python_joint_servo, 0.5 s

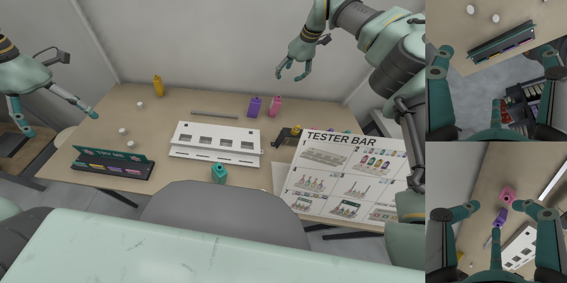R joints 102 17 -101 42 -112 96 -1, 722 -208 1049, 25 0 -97, -97 6 -25, 62, tips 0 -39 147, 34 19 146, -34 19 146. L joints 131 83 -105 114 -132 144 -108, 335 461 1098, -1 0 -100, 9 -100 0, 142, tips 0 82 147, 71 -41 147, -71 -41 147. Torso joints 367. Base. Head 9 55. Camera 98 13 1391, 57 8 -82, 15 -99 0
right.servo_j([1.772, 0.299, -1.755, 0.727, -1.958, 1.667, -0.022])
right.gripper.move(0.062)
right.move_thumb(0.000, -0.039, 0.147)
right.move_index(0.034, 0.019, 0.146)
right.move_middle(-0.034, 0.019, 0.146)
left.servo_j([2.279, 1.453, -1.839, 1.996, -2.299, 2.509, -1.894])
left.gripper.move(0.142)
left.move_thumb(0.000, 0.082, 0.147)
left.move_index(0.071, -0.041, 0.147)
left.move_middle(-0.071, -0.041, 0.147)
torso.move(0.367)
base.move(0.000, 0.000, 0.000)
head.move(0.149, 0.952)

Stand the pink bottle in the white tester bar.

right.servo_j([1.619, 0.333, -1.735, 0.795, -1.986, 1.494, 0.103])
right.move_index(0.034, 0.020, 0.147)
right.move_middle(-0.034, 0.020, 0.147)
left.servo_j([2.280, 1.454, -1.839, 1.996, -2.300, 2.510, -1.895])
